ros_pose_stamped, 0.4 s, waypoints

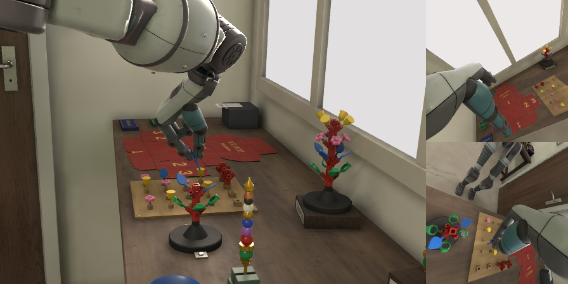R 697 -147 143, 37 21 -90, -83 52 -22, 0, tips 21 50 153, 25 68 155, 9 56 79. L 611 251 537, 0 0 -100, -100 0 0, 119, tips 22 14 152, 30 -130 154, 6 -130 154. Camera 481 -1182 463, 23 93 -27, 97 -24 2
right_pose: {position: {x: 0.6974, y: -0.1472, z: 0.1427}, orientation: {x: -0.490, y: 0.844, z: -0.002, w: 0.220}}
right_gripper: {position: 0.0000}
right_thumb: {thumb_x: 0.0214, thumb_y: 0.0502, thumb_z: 0.1527}
right_index: {index_x: 0.0252, index_y: 0.0678, index_z: 0.1550}
right_middle: {middle_x: 0.0087, middle_y: 0.0558, middle_z: 0.0791}
left_pose: {position: {x: 0.6107, y: 0.2514, z: 0.5371}, orientation: {x: 0.707, y: -0.707, z: 0.001, w: 0.001}}
left_gripper: {position: 0.1190}
left_thumb: {thumb_x: 0.0215, thumb_y: 0.0136, thumb_z: 0.1519}
left_index: {index_x: 0.0299, index_y: -0.1296, index_z: 0.1536}
left_middle: {middle_x: 0.0058, middle_y: -0.1301, middle_z: 0.1545}

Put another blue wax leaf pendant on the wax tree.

right_pose: {position: {x: 0.6731, y: -0.2090, z: 0.1567}, orientation: {x: -0.662, y: 0.703, z: -0.002, w: 0.260}}
right_thumb: {thumb_x: 0.0234, thumb_y: 0.0606, thumb_z: 0.1494}
right_index: {index_x: 0.0268, index_y: 0.0563, index_z: 0.1508}
right_middle: {middle_x: 0.0085, middle_y: 0.0550, middle_z: 0.0795}
left_pose: {position: {x: 0.6106, y: 0.2512, z: 0.5371}, orientation: {x: 0.707, y: -0.707, z: 0.001, w: 0.001}}
